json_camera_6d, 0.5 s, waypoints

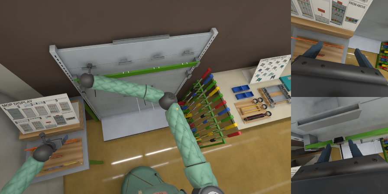R -375 -132 1027, -21 -18 96, 97 -18 18, 55. L -595 285 985, -20 -10 97, 97 -18 18, 102. Base. Camera 1355, 9 -41 -91
{"right": {"position": [-0.375, -0.132, 1.027], "rotation": [-0.138, -0.967, -0.216, 0.968, -0.177, 0.177], "gripper": 0.055}, "left": {"position": [-0.595, 0.285, 0.985], "rotation": [-0.157, -0.979, -0.131, 0.967, -0.179, 0.181], "gripper": 0.102}, "base": [0.000, 0.000, 0.000]}

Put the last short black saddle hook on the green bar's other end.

{"right": {"position": [-0.308, -0.111, 1.012], "rotation": [-0.137, -0.967, -0.215, 0.968, -0.177, 0.178], "gripper": 0.055}, "left": {"position": [-0.595, 0.284, 0.985], "rotation": [-0.157, -0.979, -0.131, 0.967, -0.179, 0.181], "gripper": 0.102}, "base": [0.000, 0.000, 0.000]}
